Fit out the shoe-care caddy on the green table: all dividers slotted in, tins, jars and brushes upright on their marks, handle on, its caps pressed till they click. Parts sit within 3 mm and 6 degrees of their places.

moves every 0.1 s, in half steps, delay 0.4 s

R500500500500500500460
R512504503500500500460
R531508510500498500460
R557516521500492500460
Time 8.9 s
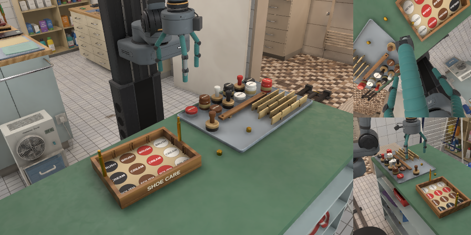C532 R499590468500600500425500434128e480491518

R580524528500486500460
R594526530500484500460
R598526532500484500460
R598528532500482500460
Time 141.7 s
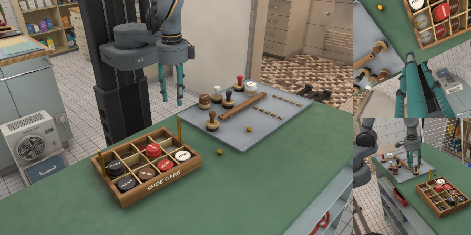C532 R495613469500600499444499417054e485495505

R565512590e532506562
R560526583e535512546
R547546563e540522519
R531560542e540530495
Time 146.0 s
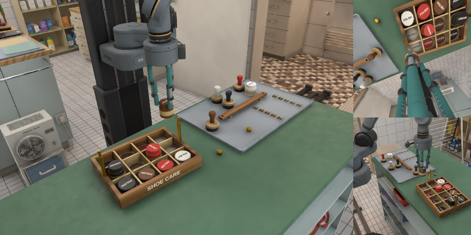C532 R484607449500600501451501413043e483499498

R446526418497496501500
R452544425497496501500
R467558448
R484562474
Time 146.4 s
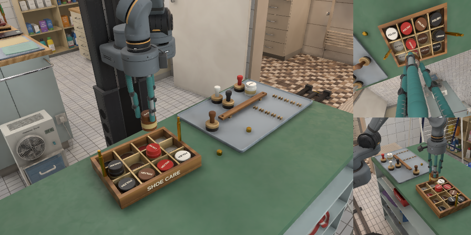C532 R471606429500600501454501411043e475504483

R495550491
R500532500
R502516501
hold
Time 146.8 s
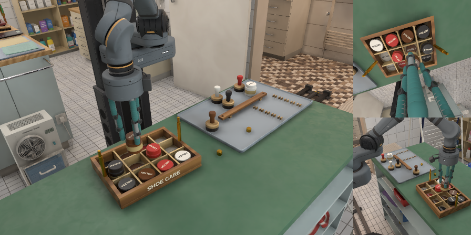C532 R462617415500600501456501410043e468514467

hold
hold
hold
R499514502
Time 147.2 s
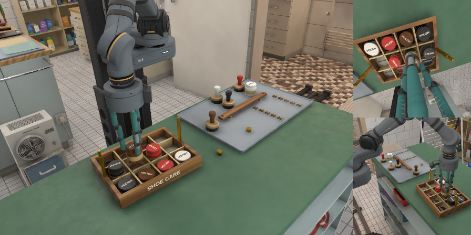C532 R462623415500600500456500410043e467518464

R499530502
R500538500
R500534500
R500526500
R500516500
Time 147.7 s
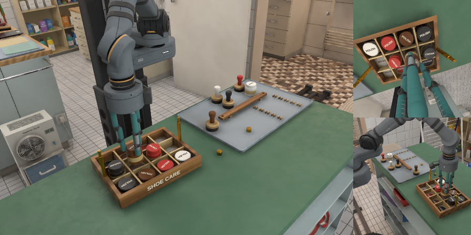C532 R462625415500600500456500410043e467518464

hold
hold
R500500500
hold
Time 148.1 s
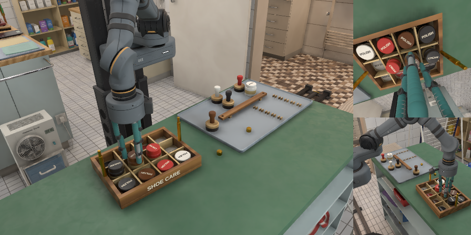C532 R462632415500600500456500410043e467522462

R500500500500500500510
R500500500500500500507
hold
hold
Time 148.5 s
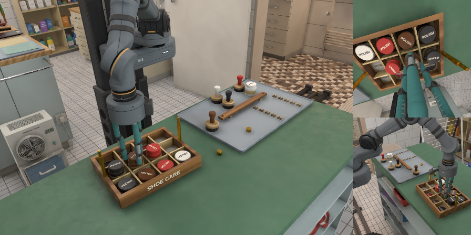C532 R462633415500600500456500410043e467523461

hold
hold
R500476500
R501450503500500500504
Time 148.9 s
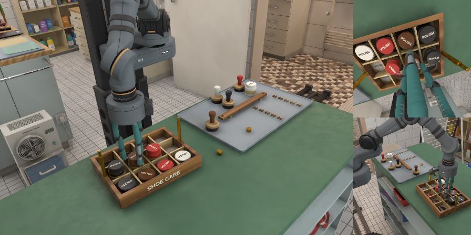C532 R462633415500600500456500410050e467523461

R510426512
R524414525
R545422544
R562442564
R572462575
